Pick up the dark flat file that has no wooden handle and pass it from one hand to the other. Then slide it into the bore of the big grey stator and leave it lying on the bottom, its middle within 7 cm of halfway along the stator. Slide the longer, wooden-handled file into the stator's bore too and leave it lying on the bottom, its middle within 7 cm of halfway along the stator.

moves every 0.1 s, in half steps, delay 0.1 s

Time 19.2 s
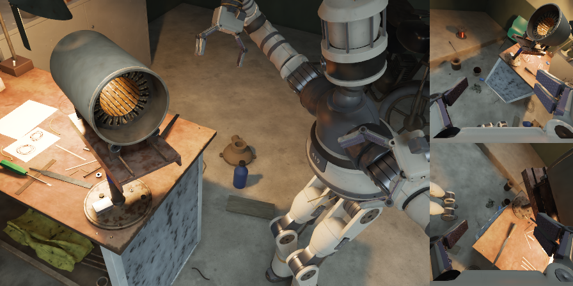C541 R509629487482579442410463478120e541631562 L574628375415552507482457589120e642650332

hold
R498508500 L498506500
R494524498500500498500e496518500 L494522498500500498500e488518495
R494542498500500496500e490538497 L494540498502500496500e476536493
R496556500e486554497 L496554498e473550490
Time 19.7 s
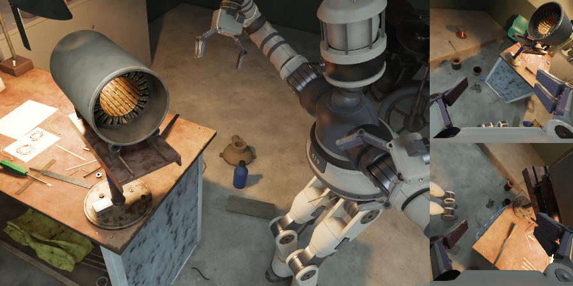C541 R508633486482580442409464478120e541632562 L573631375415553508481457588120e642652332

R502554500e494554502 L500554500e484556495
R502548500e496550502 L502548502e488550495
R502542500e494546500 L502544502e488544495
R502536502e494542498 L502538500e486538495
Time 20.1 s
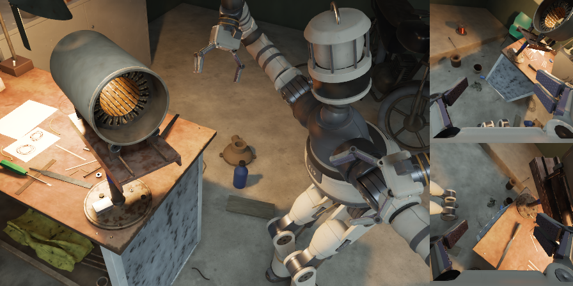C541 R508643486483580442409464478120e540644563 L573642375416553508481457588120e638663331

R502536500e492544498 L502538500e488540495
R502536500500500502500e490546497 L502538500498500502500e488540497
R504536500e490546497 L502536502e490540497
R504530502e490542495 L502530502e488534497
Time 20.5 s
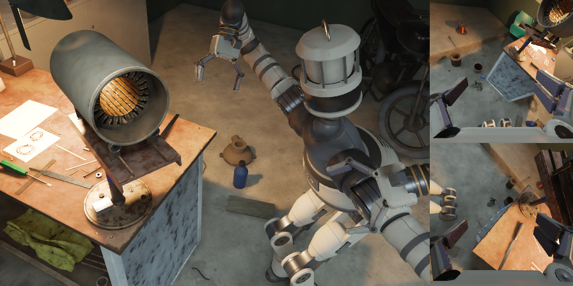C541 R508651486482580442410463478120e538653562 L573650375415552507481457588120e636671330

Re492526496 L502516500500500500500e490518497
L502504500e496508500
R500500498500500502500 Le502502498
hold
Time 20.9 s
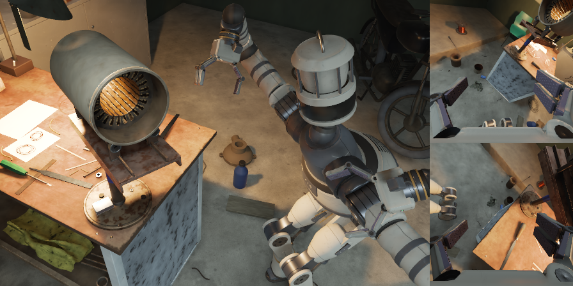C541 R509653487482579442410463478120e537658561 L574653375415552507481457589120e634675330

R500502500500500500500
R500502502500500498460 L500502500500500500500
R488510503496506500460
R472522506492514500460
